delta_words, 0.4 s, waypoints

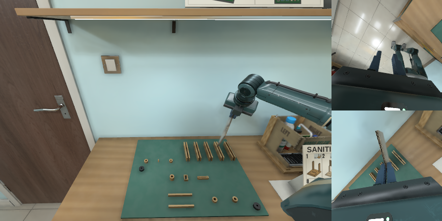R 309 346 557, 12 86 50, 86 16 -49, 5. L -433 245 22, 0 100 0, 91 0 41, 31. Base. Head -24 30. Camera 622, 0 50 87, 100 0 0

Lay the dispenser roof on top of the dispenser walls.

R right 6 up 4 near 6 tipaway 13 cw 13 open 1 L right 0 B500500500 E501501
